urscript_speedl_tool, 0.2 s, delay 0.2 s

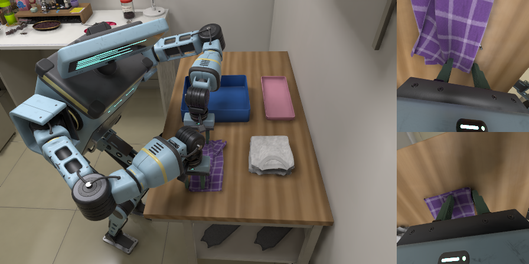R -55 855 684, 1 100 -1, -100 1 10, 44. L -35 856 905, 0 100 0, -99 0 10, 44. Base. Camera 874, -3 67 74, 100 5 0

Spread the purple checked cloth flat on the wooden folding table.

speedl(in_tool([0.001, -0.102, -0.096, 0.00, 0.00, 0.00]), a=5) # right
rq_move(180) # right
speedl(in_tool([0.000, -0.099, -0.098, 0.00, 0.00, 0.00]), a=5) # left
rq_move(180) # left
set_base([0.000, 0.000, 0.00])
